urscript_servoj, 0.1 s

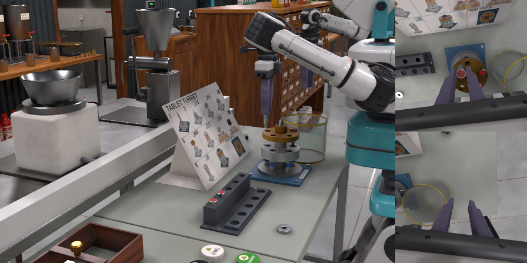R joints 119 73 -95 117 -72 106 -118, 360 -335 247, 0 0 -100, -26 -97 0, 35. L joints 118 15 -101 96 117 -85 79, 405 16 226, 0 0 -100, 3 -100 0, 23. Torso joints 341. Base. Camera -76 1468 614, 43 -85 -29, -89 -45 -2
servoj([2.0746, 1.2678, -1.6609, 2.0443, -1.2511, 1.8448, -2.0671]) # right
rq_move(185) # right
servoj([2.0607, 0.2632, -1.7667, 1.6776, 2.0372, -1.4756, 1.3776]) # left
rq_move(209) # left
set_torso([0.341])
set_base([0.000, 0.000, 0.0000])

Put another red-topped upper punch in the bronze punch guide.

servoj([2.0723, 1.2696, -1.6619, 2.0465, -1.2530, 1.8414, -2.0673]) # right
servoj([2.0438, 0.2125, -1.7652, 1.6474, 2.0269, -1.4557, 1.3979]) # left
rq_move(255) # left
set_torso([0.343])
